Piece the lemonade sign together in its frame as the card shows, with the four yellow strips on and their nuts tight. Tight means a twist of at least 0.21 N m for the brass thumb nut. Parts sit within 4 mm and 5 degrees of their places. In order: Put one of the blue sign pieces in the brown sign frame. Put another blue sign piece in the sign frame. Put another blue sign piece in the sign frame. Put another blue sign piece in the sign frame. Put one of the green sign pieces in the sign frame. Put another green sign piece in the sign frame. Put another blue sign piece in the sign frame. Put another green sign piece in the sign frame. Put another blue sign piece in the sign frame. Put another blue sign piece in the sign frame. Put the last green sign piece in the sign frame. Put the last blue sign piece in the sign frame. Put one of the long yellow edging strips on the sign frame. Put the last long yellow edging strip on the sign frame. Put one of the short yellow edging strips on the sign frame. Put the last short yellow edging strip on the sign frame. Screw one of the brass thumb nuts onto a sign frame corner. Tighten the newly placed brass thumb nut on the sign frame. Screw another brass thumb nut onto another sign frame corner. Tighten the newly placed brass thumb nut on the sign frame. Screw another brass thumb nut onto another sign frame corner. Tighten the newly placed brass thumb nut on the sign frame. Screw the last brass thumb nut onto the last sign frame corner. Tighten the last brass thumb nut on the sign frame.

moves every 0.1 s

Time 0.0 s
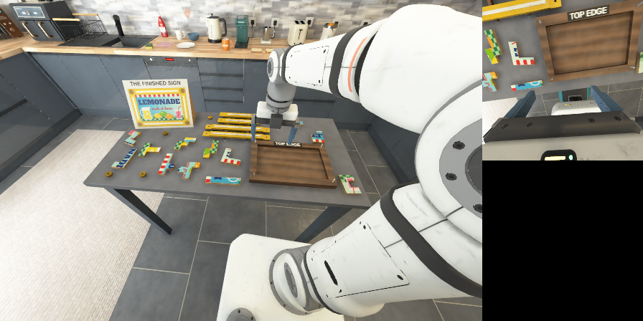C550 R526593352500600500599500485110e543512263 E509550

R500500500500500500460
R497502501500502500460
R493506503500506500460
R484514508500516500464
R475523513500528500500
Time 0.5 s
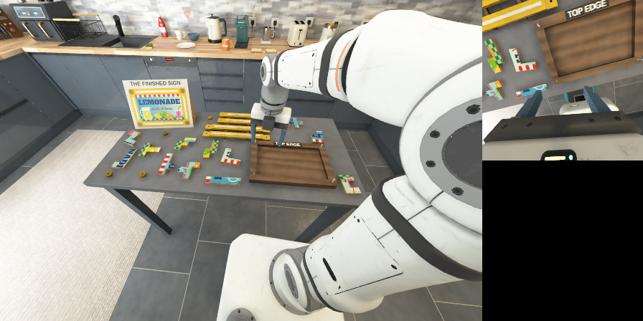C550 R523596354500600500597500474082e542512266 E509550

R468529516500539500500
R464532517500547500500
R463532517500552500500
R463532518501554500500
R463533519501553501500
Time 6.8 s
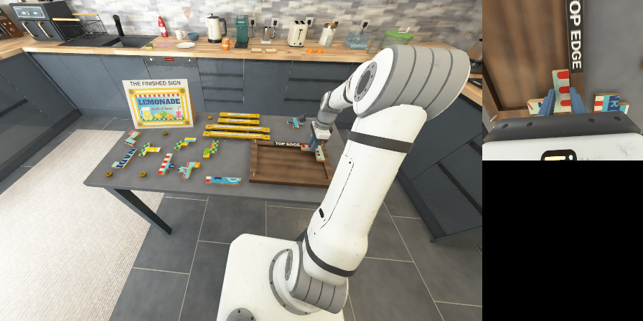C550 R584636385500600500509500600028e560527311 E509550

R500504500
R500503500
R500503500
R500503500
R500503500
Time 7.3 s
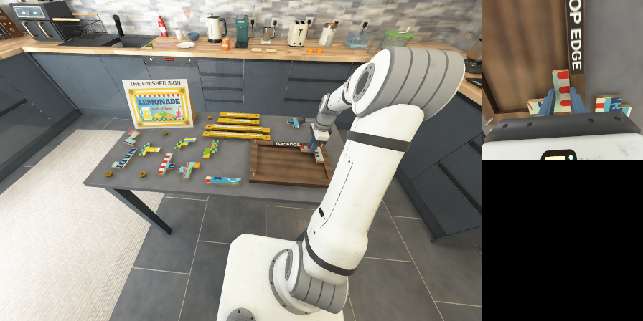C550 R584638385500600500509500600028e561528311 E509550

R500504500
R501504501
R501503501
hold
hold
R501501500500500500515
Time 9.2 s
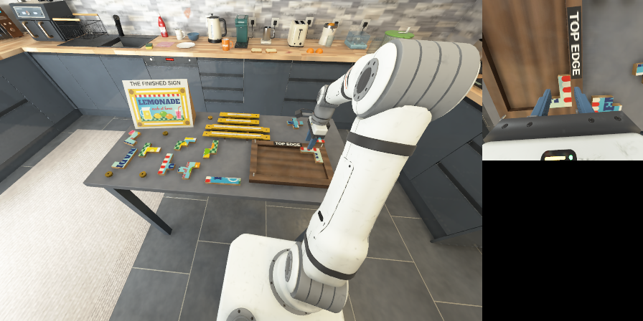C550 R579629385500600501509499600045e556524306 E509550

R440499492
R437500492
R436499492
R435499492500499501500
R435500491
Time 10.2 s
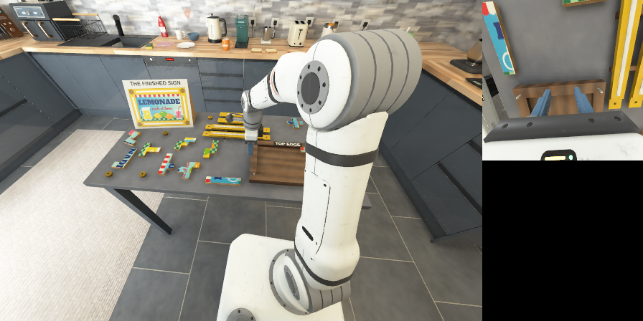C550 R507628375500600500508499600045e532521300 E509550

R434500492500499500500
R435501492
R435500492
R435500492
R435500492
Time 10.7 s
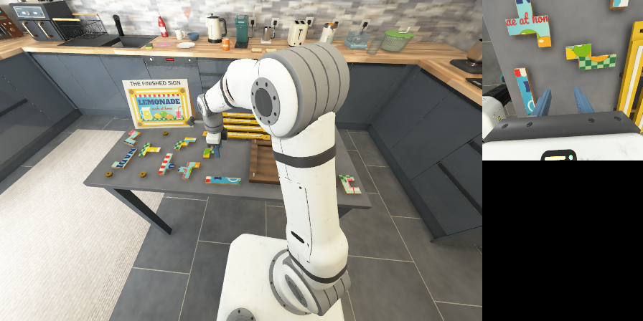C550 R472628370501600501507499600045e517525302 E509550

R435500493
R435500493500499501500
R435501492
R435501492
R438502493
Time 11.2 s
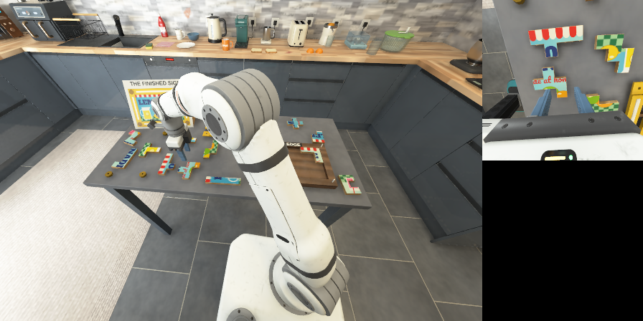C550 R441628366501600500506500600045e499535305 E509550

R449509494
R463517495
R480520498
R492517500
R498509500
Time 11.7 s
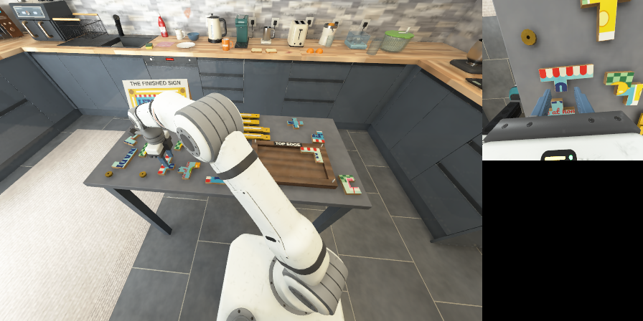C550 R421636363501600500506500600045e487544308 E509550

R500503500
hold
hold
R500500500
hold
R500504499
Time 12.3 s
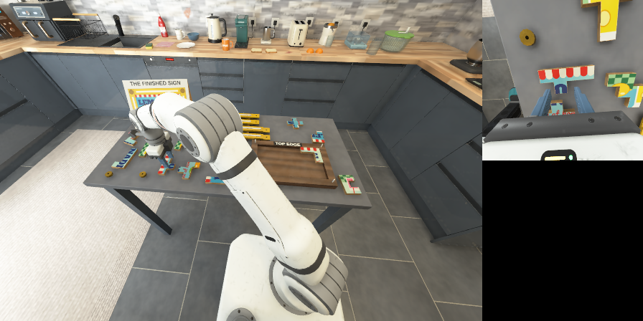C550 R420637363500600500506500600045e487545308 E509550

R500508498
R500513497
R500516498
R500514499
R500510499
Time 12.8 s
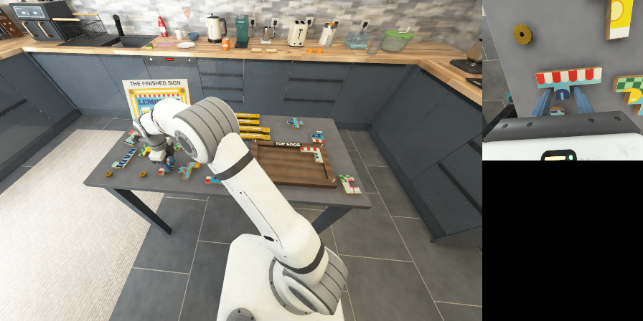C550 R420644363500600500506500600045e486546309 E509550

hold
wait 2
R500500500500500500460
R500500500500500500460
R500500500500500500460
R500500500500500500460
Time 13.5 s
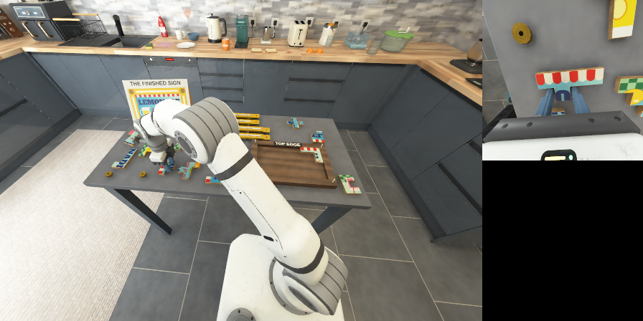C550 R420645362500600500506500600031e486547309 E509550

hold
hold
hold
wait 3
R500492500
R501483500
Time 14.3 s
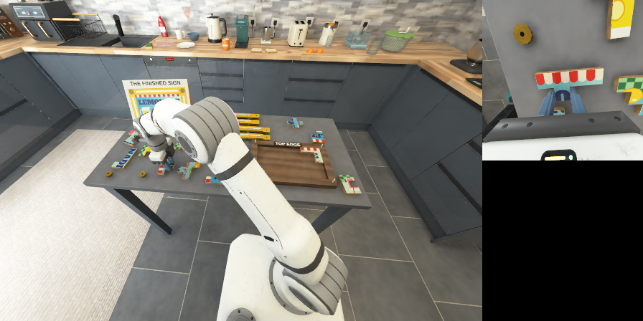C550 R420644362500600500506500600028e486546309 E509550

R506469501
R514461502
R531466504500505500500
R547478506499512500500
R557489507499517500500
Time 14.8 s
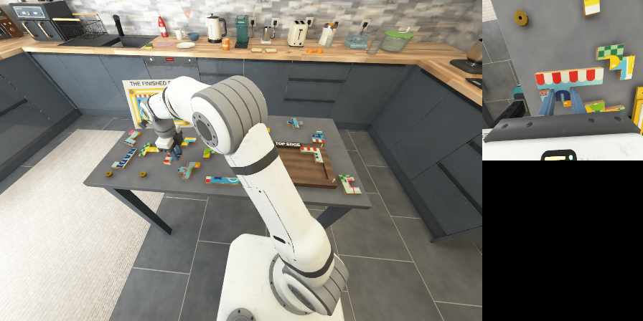C550 R436628365499600500518500598028e497536305 E509550

R562496508500519500500
R564499508500522499500
R565500508500524499500
R565500508500525499500
R565500508500526499500
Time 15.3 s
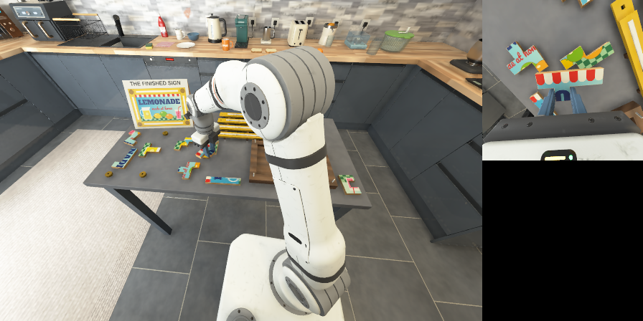C550 R471628369500600500557500582028e515525302 E509550

R564499508500527500500
R564500508500527500500
R565500508500527499500
R565500508500527499500
R564499509500526499500
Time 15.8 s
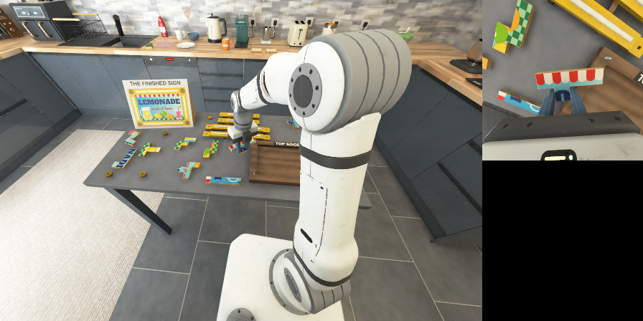C550 R505628374499600500590501544028e530521299 E509550

R565499509500526499500
R565500509500525499500
R564500508500523499500
R564500508500520499500
R561501508500518499500
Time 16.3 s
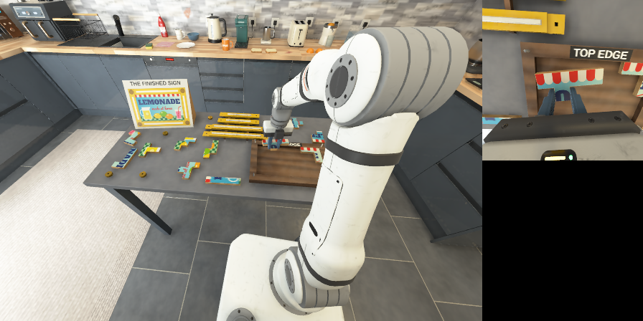C550 R537628378500600500600500506028e542520299 E509550

R550509507500513500500
R536517506500508500500
R520519504500504499500
R508517502
R501510500
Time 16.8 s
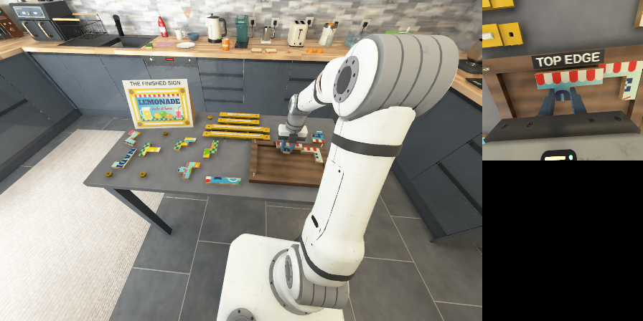C550 R553636380500600500600500491028e548522305 E509550

hold
hold
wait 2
R500501500
R500502500
R500503500
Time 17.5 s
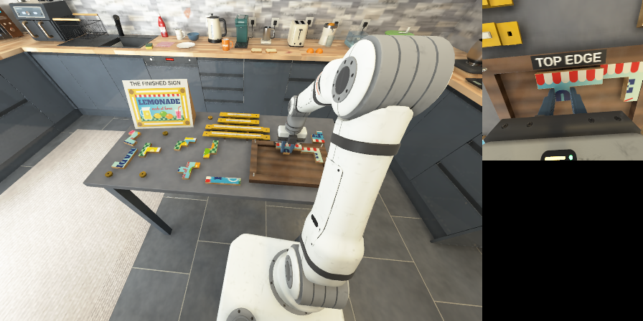C550 R553637381500600500600500492028e548523306 E509550

R500503500
R500503500
R500503500
R500504500
R500504500
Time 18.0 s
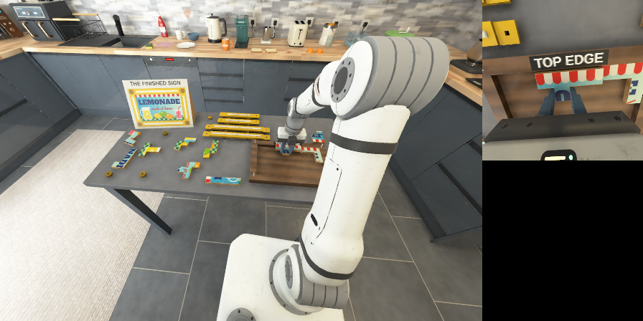C550 R553639381500600500600500492028e548523307 E509550

R500504500
R501505500
R501505501
R501505501
hold
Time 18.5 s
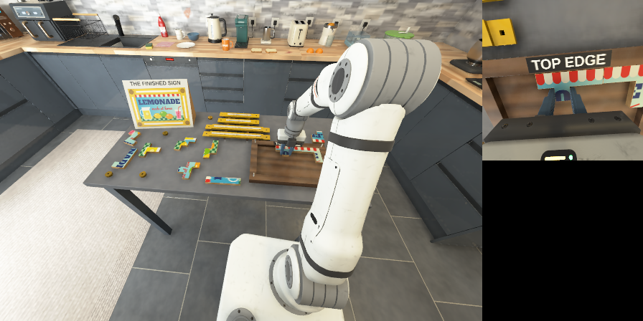C550 R554641381500600500600500492028e548524309 E509550

hold
hold
R500500500500500500514
R500500500500500500510
hold
hold
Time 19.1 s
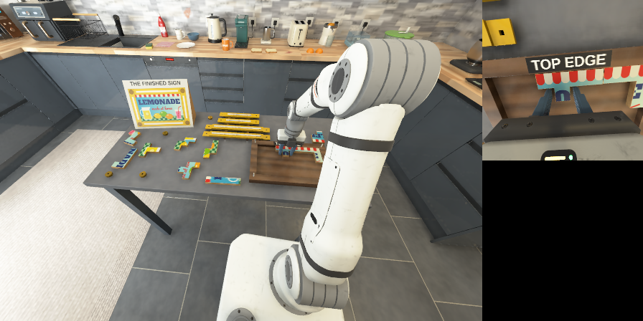C550 R554642381500600500600500492038e548524309 E509550

hold
hold
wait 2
R500492500
R501483501500499500540
R503473507500498500540
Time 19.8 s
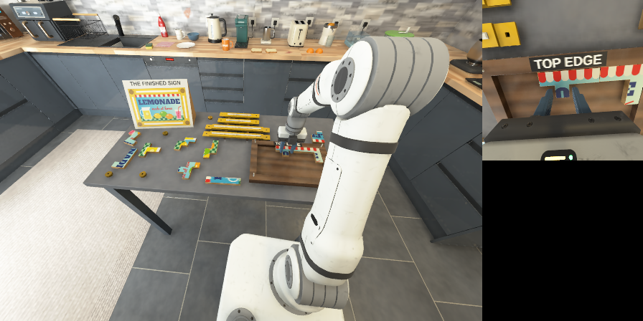C550 R554637382500600500600500493038e548524307 E509550

R507470516500494500540
R514478533500482500540
R520490548500468500540
R523498557500456500540
R524500560500449500537
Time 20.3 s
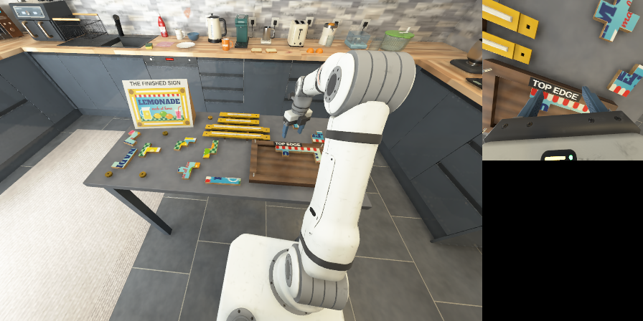C550 R563629404500600500589500545081e551530317 E509550

R525500561501446500500
R526501561501445500500
R524501557501450500500
R522501554501457500500
R519507547501467500500
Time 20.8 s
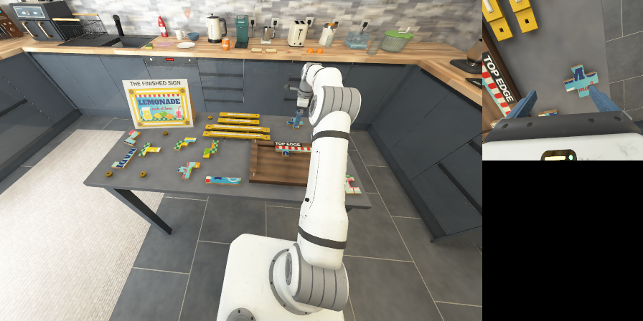C550 R575629434499600500520500598104e559555341 E509550

R516516538501477499500
R510520524501487499500
R504519511
R501512503
hold
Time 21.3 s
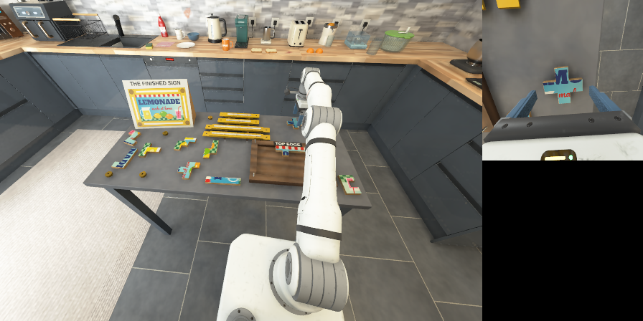C550 R579637443500600500504500600104e562575352 E509550

R500501500
hold
hold
R500502500
R500506500
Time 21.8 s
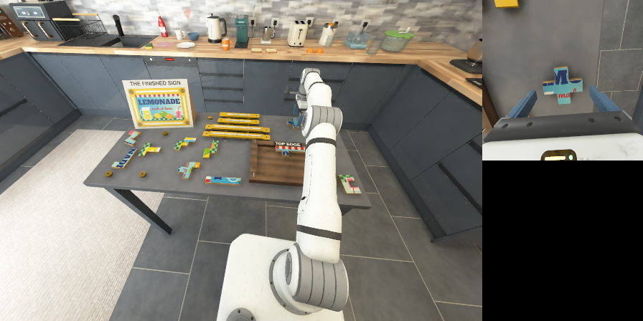C550 R579638443500600500504500600104e562575351 E509550

R499512500500499500500
R499516500
R499514500
R500511500
R500506500
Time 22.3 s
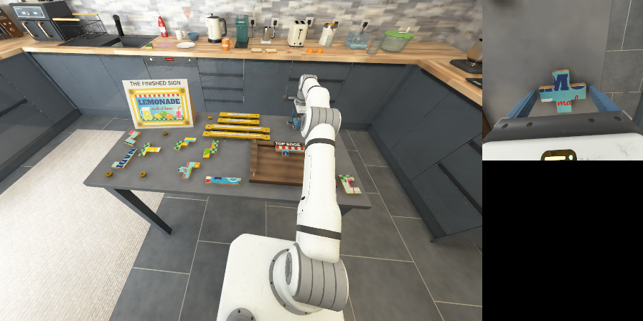C550 R579645443500600500503500600104e562576352 E509550

hold
hold
R500499500500500500460
R500500500500500500460
R500500500500500500460
R500500499500500500460
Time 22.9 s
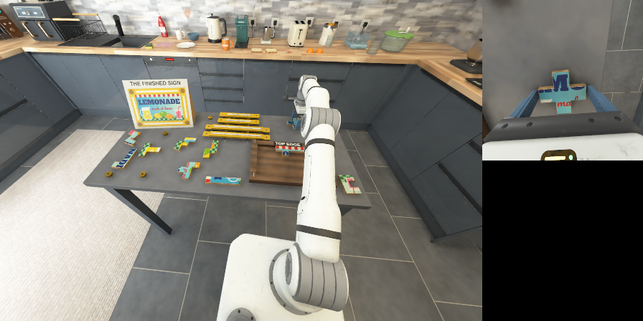C550 R579645443500600500503500600093e562576352 E509550

R500499499500500500460
R500500500500500500490
R500500500500500500490
R500500500500500500490
hold
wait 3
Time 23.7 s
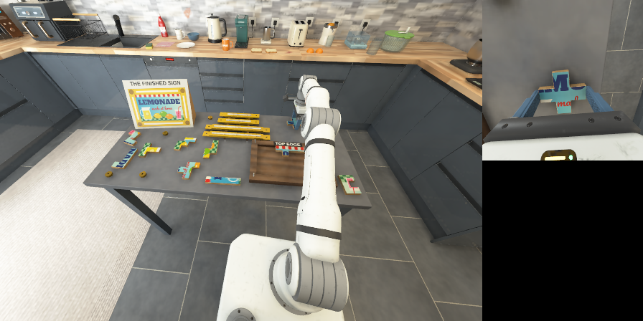C550 R579645443500600500503500600088e562576352 E509550

R500492500
R499483499
R497469494
R494461487500501500500
R488466475500510500500
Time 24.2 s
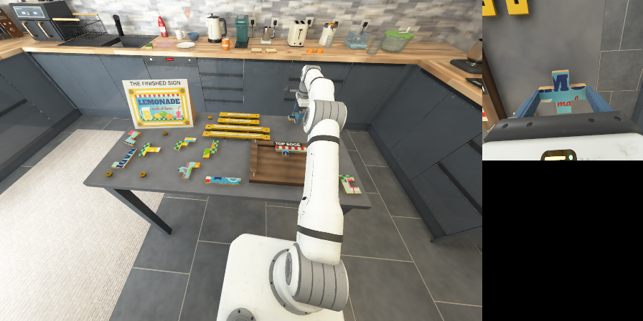C550 R577632440500600501506499600088e561569349 E509550

R481478462499520500500
R476488451499530500500
R473494444500538500500
R472499441500544501500
R471500440499548501500
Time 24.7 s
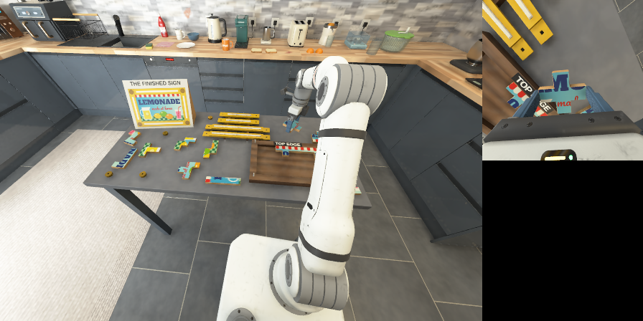C550 R565628415500600501559499581088e553538327 E509550

R472500441499549501500
R472499441499548500500
R472499441499544500500
R472501444499539501500
R477508453499529501500
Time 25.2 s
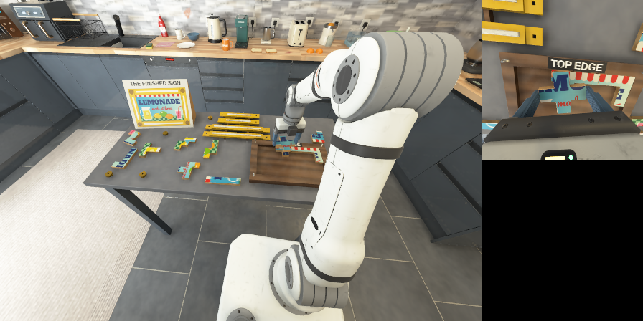C550 R549628381500600501600500504088e546522303 E509550

R483516465499518500500
R490519480499509500500
R495518492
R499512498
hold
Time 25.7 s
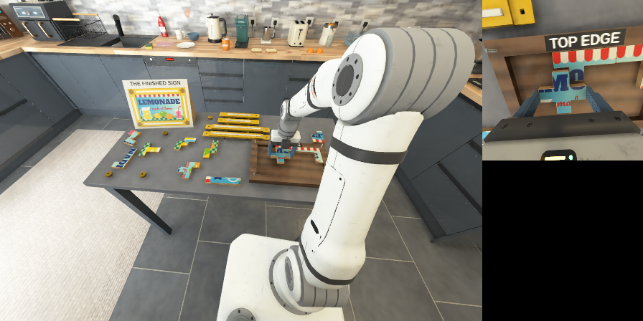C550 R545636373500600500600500492088e544520300 E509550

hold
hold
hold
R500501500
R500502500500501500500
R500503501
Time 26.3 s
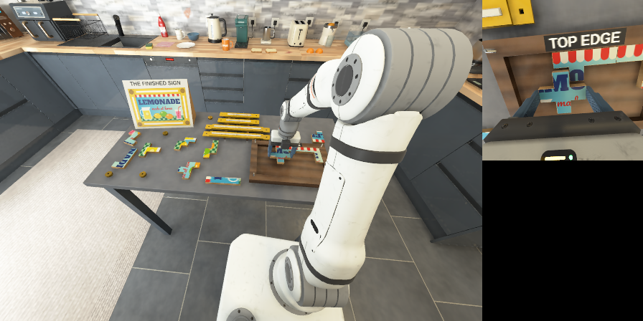C550 R545637374500600500600500491088e545520300 E509550

R500503501
R500503500
R500504499
R500504499
R500504500
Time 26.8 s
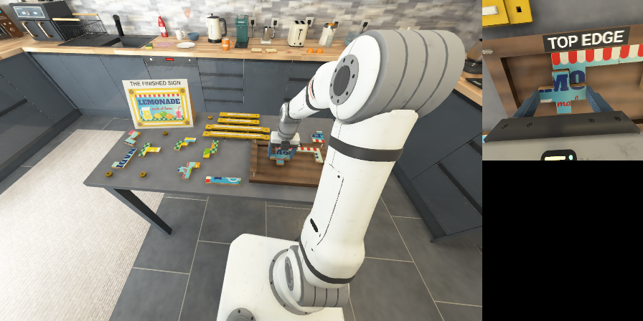C550 R545639374500600500600500491088e545521302 E509550

R501504500
R501505501
R501505501
R501504501
R500503500
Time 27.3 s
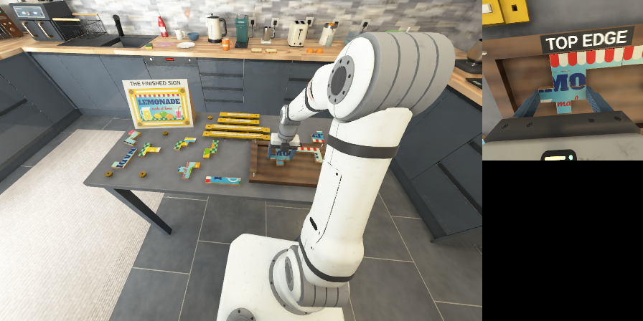C550 R546642374500600500600500491088e545522304 E509550

R500501500
hold
hold
R500500500500500500514
R500500500500500500510
hold
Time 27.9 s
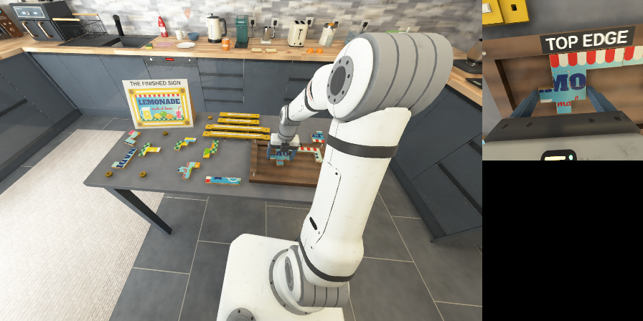C550 R546642374500600500600500491100e545522304 E509550

hold
hold
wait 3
R500492500
R499483499500500500477
R492473498
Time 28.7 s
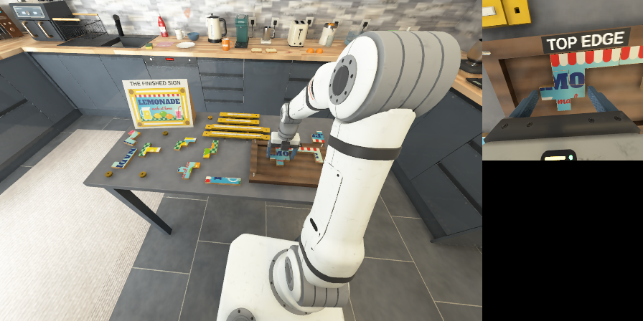C550 R545638374500600500600500491098e545521302 E509550

R482469498
R465477496
R450489493
R440497491
R437499491
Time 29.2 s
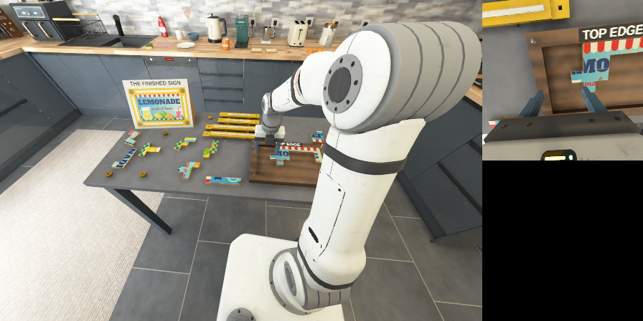C550 R525629371501600500600499491075e538518295 E509550

R435500491500499501500
R435500491
R435501491
R435501491
R434500491
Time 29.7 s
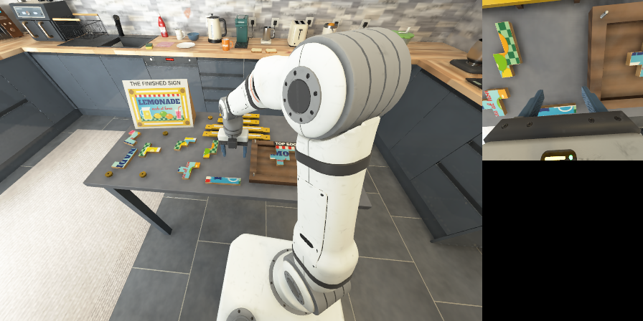C550 R490629366500600500600500492075e526520296 E509550

R434500491
R435500491
R435501492
R435501491
R437502491
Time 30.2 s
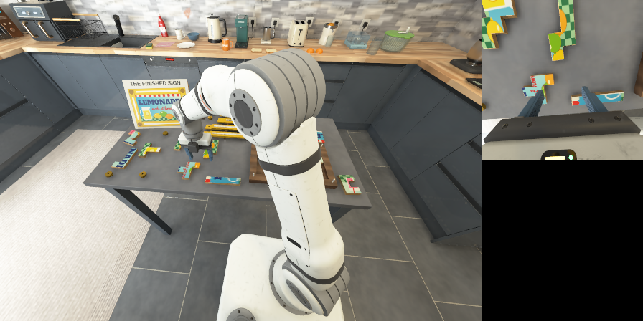C550 R455629361500600500600500492075e510526299 E509550

R448509493
R462517495
R479520498
R492518499
R498510500
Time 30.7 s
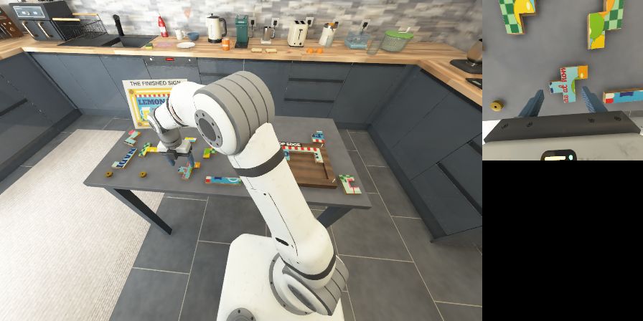C550 R438635358500600500600500492075e498534303 E509550

hold
hold
hold
R500504500500499500500
R500509499
R500514499
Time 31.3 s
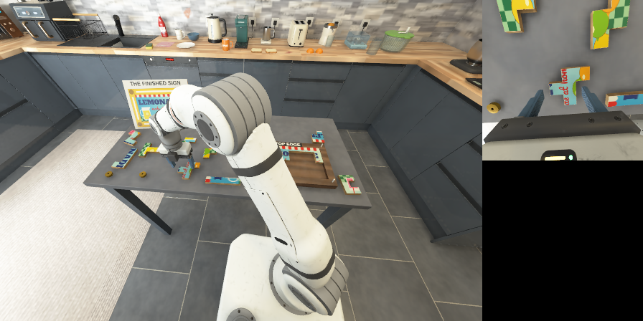C550 R437638358500600500600500493075e497534303 E509550

R500516500
R500514500
R500510500
hold
R500501500
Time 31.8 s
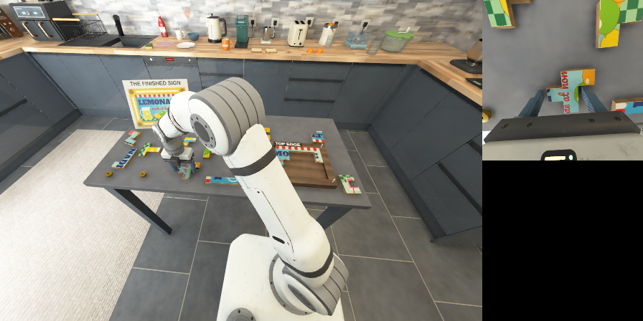C550 R437645358500600500600500493075e496536305 E509550

R500500500500500500460
R500500500500500500460
R500500500500500500460
R500499500500500500460
R500499500500500500460
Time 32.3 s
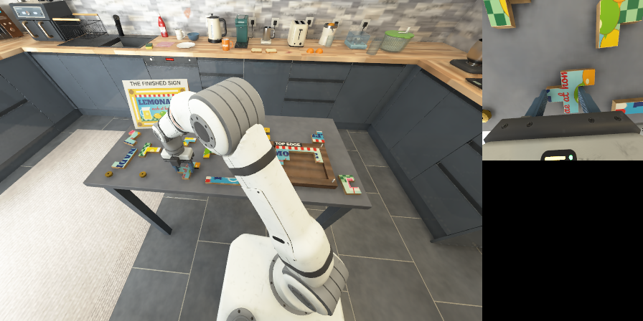C550 R437645358500600500600500493058e496536305 E509550

R500500500500500500490
R500500500500500500490
R500500500500500500490
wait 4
R500493500
R501484500
R505471500
